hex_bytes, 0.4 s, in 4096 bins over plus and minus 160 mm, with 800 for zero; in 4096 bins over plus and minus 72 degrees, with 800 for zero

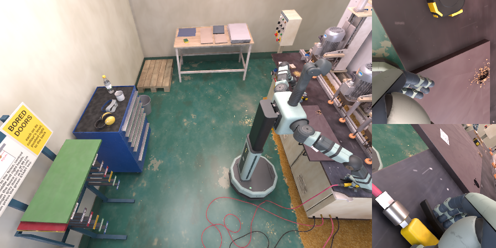R 1096 1436 547, -1 100 0, 4 0 100, 47, tips 15 15 105, 17 72 105, 2 78 105, -11 78 102. L 1060 1328 1374, 50 5 -87, 3 -100 -4, 81, tips 13 11 103, 18 -89 104, 3 -90 106, -10 -90 102. Base. Camera 1452, -6 77 64, 100 8 0

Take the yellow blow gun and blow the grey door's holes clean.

8008008008008008003DA7EA70D80880188380180C87B8077FF876801800800800800800800000800800800800800800800800800800800800800800800
